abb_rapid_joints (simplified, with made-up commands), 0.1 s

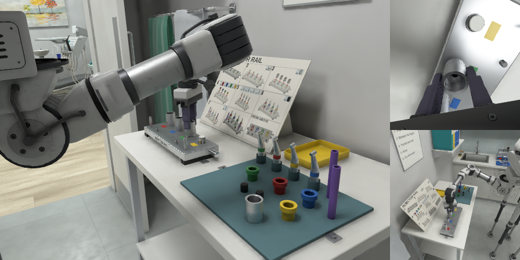R joints 22 109 -97 96 -71 81 134, 717 231 70, 0 0 -100, -89 -45 0, 34. Torso joints 610. Base. Camera 155 -544 370, 57 76 -32, 79 -61 -5
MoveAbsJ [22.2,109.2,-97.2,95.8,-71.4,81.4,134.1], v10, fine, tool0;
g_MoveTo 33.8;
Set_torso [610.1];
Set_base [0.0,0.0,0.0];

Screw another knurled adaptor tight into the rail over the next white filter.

MoveAbsJ [22.2,109.3,-97.2,95.9,-71.3,81.3,134.7], v10, fine, tool0;
g_MoveTo 44.8;
Set_base [-0.1,-0.1,0.0];
